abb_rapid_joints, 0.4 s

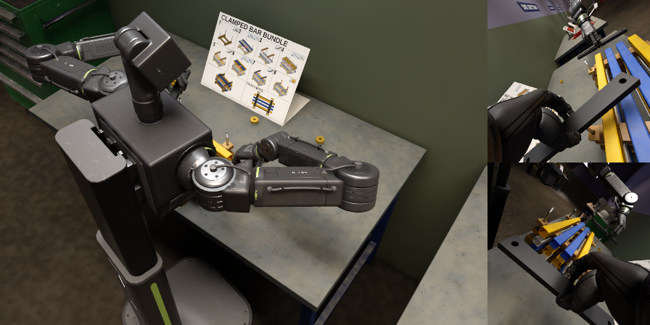R joints 92 46 -117 135 82 -32 -15, 296 -35 139, 0 6 -100, -17 98 6, 25, tips 13 21 104, 20 59 105, 5 59 105, -8 35 47, -18 35 43. L joints 97 113 -105 127 113 -56 -48, 318 361 200, 1 -7 -100, -60 79 -6, 25, tips 12 -21 104, 20 -59 105, 5 -59 105, -9 -35 47, -18 -35 43. Torso joints 759. Base. Camera -264 -731 1190, 41 52 -75, 76 -65 -2
T_ROB_R: MoveAbsJ [91.5,46.0,-116.8,134.7,81.8,-31.6,-15.4], vmax, fine, tool0;
T_ROB_R: g_MoveTo 25.0;
T_ROB_R: Set_thumb [12.6,21.1,104.4];
T_ROB_R: Set_index [19.8,58.7,105.2];
T_ROB_R: Set_middle [5.0,58.8,104.9];
T_ROB_R: Set_ring [-8.2,35.1,47.3];
T_ROB_R: Set_little [-18.3,35.4,42.7];
T_ROB_L: MoveAbsJ [97.1,113.0,-105.0,127.5,112.7,-55.6,-47.7], vmax, fine, tool0;
T_ROB_L: g_MoveTo 24.9;
T_ROB_L: Set_thumb [12.3,-21.4,104.0];
T_ROB_L: Set_index [19.8,-58.8,105.4];
T_ROB_L: Set_middle [5.4,-59.0,105.1];
T_ROB_L: Set_ring [-8.7,-35.1,47.1];
T_ROB_L: Set_little [-18.3,-35.1,42.8];
Set_torso [758.9];
Set_base [0.0,0.0,0.0];

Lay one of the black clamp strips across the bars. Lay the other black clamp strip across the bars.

T_ROB_R: MoveAbsJ [84.3,29.3,-103.3,139.0,56.2,-39.6,24.9], vmax, fine, tool0;
T_ROB_R: g_MoveTo 10.2;
T_ROB_R: Set_thumb [14.8,38.9,99.2];
T_ROB_R: Set_index [18.8,49.4,103.1];
T_ROB_R: Set_middle [5.3,49.4,101.8];
T_ROB_R: Set_ring [-8.2,36.0,46.3];
T_ROB_R: Set_little [-18.0,35.5,42.7];
T_ROB_L: MoveAbsJ [97.2,121.0,-107.7,128.3,126.0,-71.8,-80.1], vmax, fine, tool0;
T_ROB_L: g_MoveTo 9.9;
T_ROB_L: Set_thumb [13.8,-39.2,98.4];
T_ROB_L: Set_index [18.7,-49.1,103.1];
T_ROB_L: Set_middle [5.0,-50.3,102.3];
T_ROB_L: Set_ring [-8.7,-35.6,46.6];
T_ROB_L: Set_little [-18.1,-35.5,42.9];
Set_torso [757.8];
Set_base [-0.1,0.1,0.0];
